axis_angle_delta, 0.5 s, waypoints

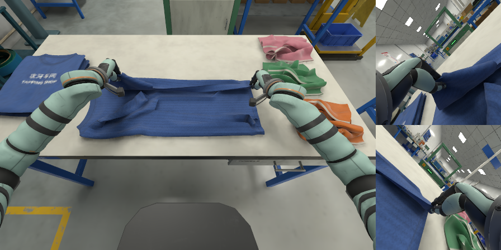R 618 -258 850, 45 3 -89, 89 4 45, 0, tips 12 31 105, 18 43 106, 3 41 105. L 616 256 897, 45 0 -89, -89 1 -45, 0, tips 11 -29 105, 14 -42 105, 2 -41 106. Base. Head 0 49. Camera 163 0 1302, 51 0 -86, 0 -100 0

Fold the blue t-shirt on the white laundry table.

right position: -1.1 0.0 -0.8; rotation: 0.00 -0.97 0.23 2.3; thumb: 0.4 3.3 -1.7; index: -0.3 -2.2 -1.2; middle: 0.1 -1.0 -0.6
left position: -5.1 0.0 -2.3; rotation: -0.01 -0.97 0.23 2.3; thumb: 0.3 -1.7 -0.6; index: 0.2 1.2 -0.5; middle: 0.1 0.5 -0.3
